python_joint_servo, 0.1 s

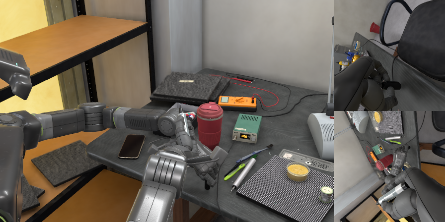R joints 125 54 -99 117 -63 17 -31, 515 -17 1102, 18 92 35, 42 25 -87, 8, tips 15 31 124, 25 54 126, 6 54 125, -10 43 56, -22 42 51. L joints 81 40 -66 89 75 -57 -36, 636 146 786, 35 11 -93, -31 95 0, 5, tips 18 -32 106, 18 -61 108, 6 -45 63, -10 -42 56, -22 -42 51. Torso joints 153. Camera 304 -763 1546, 20 86 -46, 97 -25 -4
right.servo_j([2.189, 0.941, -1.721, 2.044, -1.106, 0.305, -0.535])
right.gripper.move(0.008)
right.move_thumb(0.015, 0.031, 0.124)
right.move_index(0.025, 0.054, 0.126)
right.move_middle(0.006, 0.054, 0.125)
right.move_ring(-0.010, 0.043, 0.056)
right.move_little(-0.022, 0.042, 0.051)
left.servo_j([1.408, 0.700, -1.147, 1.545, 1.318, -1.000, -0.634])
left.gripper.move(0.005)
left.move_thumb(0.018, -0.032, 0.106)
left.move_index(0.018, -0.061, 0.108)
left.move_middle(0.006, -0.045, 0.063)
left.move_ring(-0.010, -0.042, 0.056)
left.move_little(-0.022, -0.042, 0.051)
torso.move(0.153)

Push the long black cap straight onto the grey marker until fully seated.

right.servo_j([2.213, 0.949, -1.740, 2.044, -1.120, 0.313, -0.509])
right.gripper.move(0.000)
right.move_thumb(0.018, 0.043, 0.121)
right.move_index(0.022, 0.044, 0.122)
right.move_middle(0.006, 0.051, 0.124)
right.move_ring(-0.010, 0.043, 0.055)
right.move_little(-0.021, 0.041, 0.051)
left.servo_j([1.460, 0.717, -1.132, 1.580, 1.364, -1.044, -0.589])
left.gripper.move(0.000)
left.move_thumb(0.018, -0.035, 0.104)
left.move_index(0.019, -0.057, 0.106)
left.move_ring(-0.011, -0.042, 0.056)
